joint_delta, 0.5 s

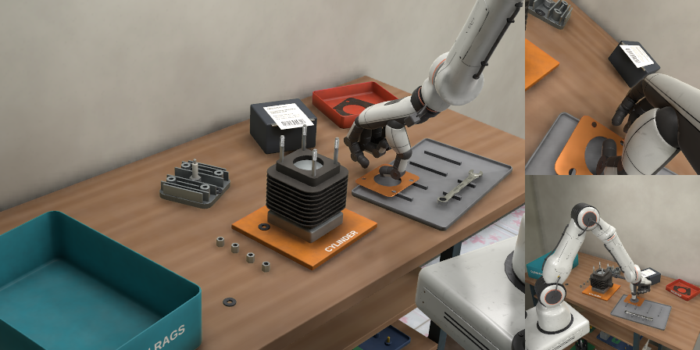R joints 16 25 124 94 25 -135, 605 -51 16, 5 1 -100, 95 32 5, 14, tips 24 42 155, 25 92 156, 9 62 105, -14 57 94, -30 56 85. Torso joints 508. Base. Camera -661 964 904, 75 -44 -49, -49 -87 2

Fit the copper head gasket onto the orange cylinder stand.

R501514500531508462491t500505500i501492500m500500499r500500500l500500500 B500500500
